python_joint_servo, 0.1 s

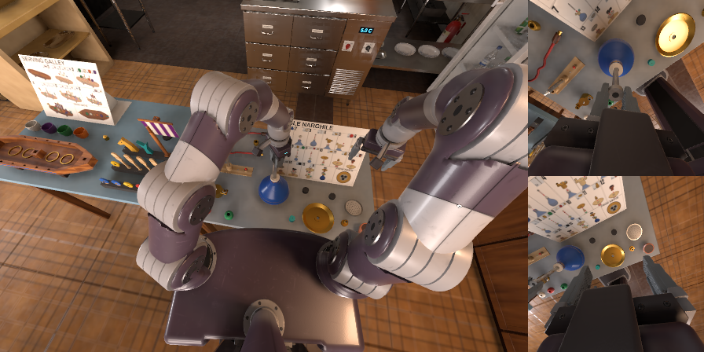R joints 22 3 18 115 0 36 -1, 378 -318 396, 13 -5 -99, -36 -93 0, 94. L joints -30 32 18 89 1 40 -31, 433 -30 294, -1 -1 -100, -87 -49 1, 26. Torso joints 773. Base. Camera 8 1 931, 49 2 -87, 4 -100 0
right.servo_j([0.386, 0.054, 0.318, 2.008, 0.006, 0.622, -0.018])
right.gripper.move(0.094)
left.servo_j([-0.524, 0.567, 0.323, 1.557, 0.018, 0.693, -0.545])
left.gripper.move(0.026)
torso.move(0.773)
base.move(0.000, 0.000, 0.000)

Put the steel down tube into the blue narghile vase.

right.servo_j([0.386, 0.055, 0.318, 2.007, 0.006, 0.622, -0.018])
left.servo_j([-0.524, 0.598, 0.338, 1.545, 0.016, 0.660, -0.543])
left.gripper.move(0.017)
